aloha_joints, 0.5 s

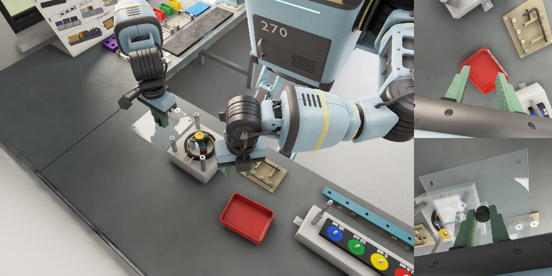R joints 122 30 -111 87 -79 76 55, 546 -171 167, 0 0 -100, -2 -100 0, 21. L joints 108 22 -89 79 88 -90 -78, 560 111 170, 0 0 -100, -71 70 0, 42. Torso joints 456. Base. Camera 872 272 781, -46 -38 -80, -60 80 -3
[1.890, 0.389, -1.557, 1.379, 1.533, -1.563, -1.359, 0.38, 2.137, 0.525, -1.938, 1.522, -1.376, 1.323, 0.957, 0.19, 0.456, 0.000, 0.000, 0.000]

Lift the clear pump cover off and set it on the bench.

[1.887, 0.206, -1.562, 1.372, 1.535, -1.564, -1.884, 0.38, 2.063, 0.586, -1.958, 1.341, -1.390, 1.295, 0.727, 0.00, 0.456, 0.000, 0.000, 0.000]
